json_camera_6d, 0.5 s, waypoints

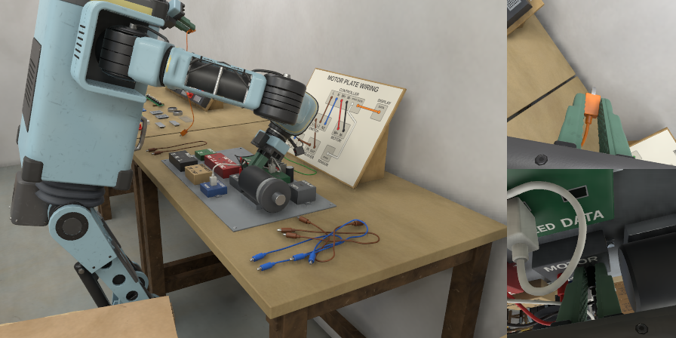R -9 13 1299, -57 82 -2, 47 30 -83, 11. L -231 -508 1691, 63 29 72, 77 -30 -56, 16. Base. Camera 518, 0 -94 -35
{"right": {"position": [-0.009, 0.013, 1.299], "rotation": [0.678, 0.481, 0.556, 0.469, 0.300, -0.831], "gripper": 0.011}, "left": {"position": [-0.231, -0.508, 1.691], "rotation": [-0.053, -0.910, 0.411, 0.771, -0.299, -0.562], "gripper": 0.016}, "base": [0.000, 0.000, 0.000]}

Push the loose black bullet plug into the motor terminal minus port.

{"right": {"position": [-0.010, 0.013, 1.300], "rotation": [0.684, 0.467, 0.560, 0.468, 0.307, -0.828], "gripper": 0.000}, "left": {"position": [-0.230, -0.510, 1.691], "rotation": [-0.055, -0.911, 0.410, 0.770, -0.299, -0.563], "gripper": 0.000}, "base": [0.000, 0.000, 0.000]}
